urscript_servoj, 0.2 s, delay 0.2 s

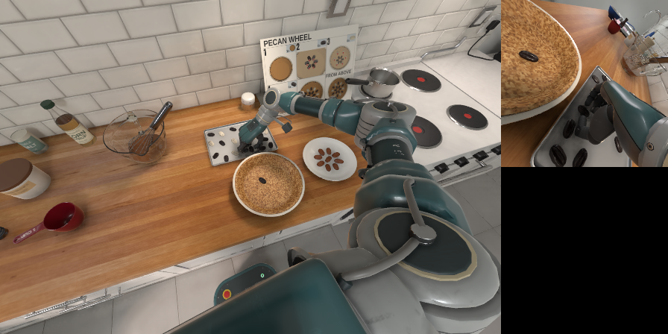R joints 62 51 -82 72 117 -63 -87, 535 -223 -1, 1 0 -100, -4 100 0, 12, tips 18 28 106, 17 66 107, 6 43 74, -10 40 66, -22 39 59. Torso joints 819. Base. Head -24 58. Camera 115 -33 615, 48 -21 -85, -41 -91 0
servoj([1.0801, 0.8921, -1.4350, 1.2562, 2.0356, -1.0991, -1.5124])
rq_move(224)
set_thumb([0.018, 0.028, 0.106])
set_index([0.017, 0.066, 0.107])
set_middle([0.006, 0.043, 0.074])
set_ring([-0.010, 0.040, 0.066])
set_little([-0.022, 0.039, 0.059])
set_torso([0.819])
set_base([0.000, 0.000, 0.0000])
set_head([-0.4255, 1.0163])

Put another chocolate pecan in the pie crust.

servoj([1.0768, 0.8897, -1.4363, 1.2515, 2.0351, -1.0984, -1.5157])
rq_move(242)
set_thumb([0.018, 0.033, 0.106])
set_index([0.017, 0.062, 0.108])
set_middle([0.006, 0.043, 0.073])
set_little([-0.021, 0.039, 0.059])
set_base([0.000, 0.000, 0.0001])
